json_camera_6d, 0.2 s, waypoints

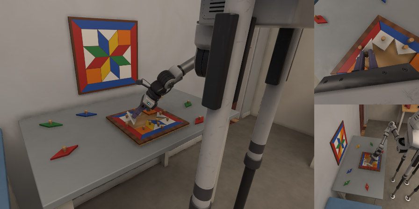R -104 48 873, -65 70 31, 2 -39 92, 12. Base. Camera 449, 3 -92 -38
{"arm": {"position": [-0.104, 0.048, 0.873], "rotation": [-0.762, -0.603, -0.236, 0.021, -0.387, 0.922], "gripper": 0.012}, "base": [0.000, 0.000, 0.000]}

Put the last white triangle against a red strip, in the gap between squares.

{"arm": {"position": [-0.103, 0.064, 0.879], "rotation": [-0.763, -0.601, -0.238, 0.016, -0.385, 0.923], "gripper": 0.000}, "base": [0.000, 0.000, -0.001]}
